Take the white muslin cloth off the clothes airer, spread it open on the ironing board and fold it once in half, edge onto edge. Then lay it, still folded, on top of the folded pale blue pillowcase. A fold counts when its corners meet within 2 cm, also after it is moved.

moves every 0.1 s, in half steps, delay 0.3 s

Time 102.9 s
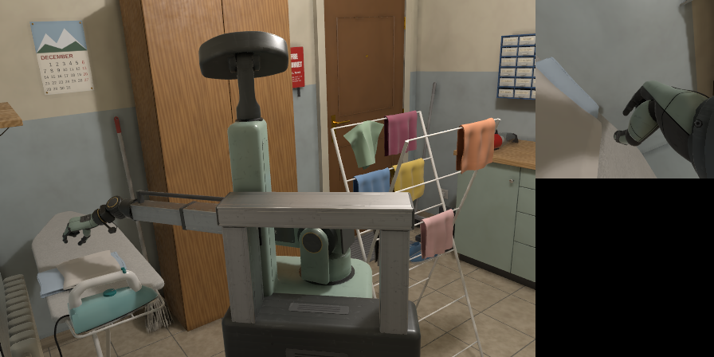C516 R300665641448582524418460459022t515521624i515573625m506544575r490540566e370634631

R593440526500496468500t500499500i500501500
R593442526500496468500t500496500i500504500
R592440525500496468500t500499500i500501500
R590440526500494468500t500496500i500504500
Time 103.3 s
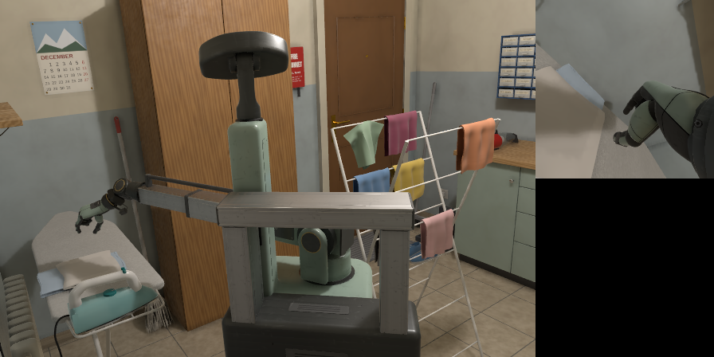C516 R315656645461589523414474457027t515518624i515576625m506544575r490540566e377620635

R590442526500496468500t500499500i500501500
R578448522501496473500t500496500i500504500
R565458517501496477500t500493500i500506500
R542472512500498486500t500490500i500510500
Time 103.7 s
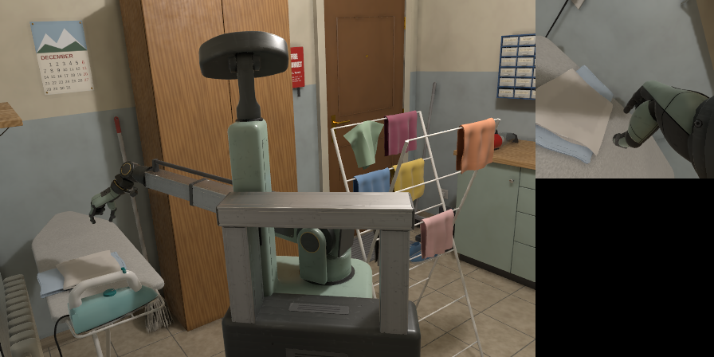C516 R329648649476594523412489455031t515515624i515579625m506544575r490540566e384606639

Rt500489500i500511500
R509492503t500491500i500509500
hold
R503496501
